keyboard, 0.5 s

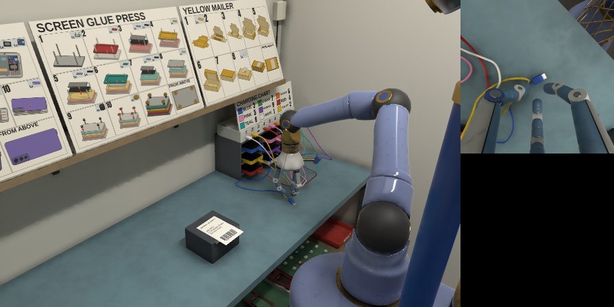R 207 709 1130, 4 100 -6, -57 -3 -82, 25, tips 0 -21 147, 18 10 147, -17 10 147. Base. Camera 759, 0 45 89, 100 0 0

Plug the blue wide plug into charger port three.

> d8 f19 s5 i3 e2 j1
